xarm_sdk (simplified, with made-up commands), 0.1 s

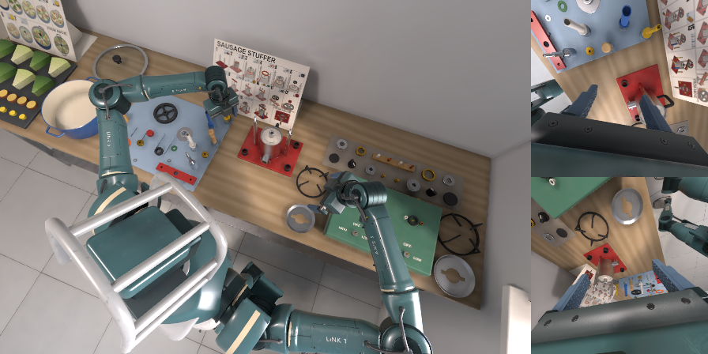R 441 -185 326, 10 41 -91, -100 2 -10, 110. L 494 260 250, 0 0 -100, 95 -32 0, 75. Base. Camera 135 -178 1081, 30 20 -93, 60 -80 2
right.set_servo_cartesian([441.2, -185.2, 325.6, -174.0, 24.3, -88.8])
right.set_gripper_position(850)
left.set_servo_cartesian([493.6, 260.2, 249.8, 179.9, -0.3, 71.2])
left.set_gripper_position(579)
base.move(0.0, 0.0, 0.0)

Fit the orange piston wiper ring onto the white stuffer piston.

right.set_servo_cartesian([441.1, -185.3, 325.6, -173.9, 24.2, -88.8])
left.set_servo_cartesian([463.1, 304.2, 232.8, 179.9, -0.3, 70.2])
left.set_gripper_position(760)
base.move(0.1, 0.0, 0.0)
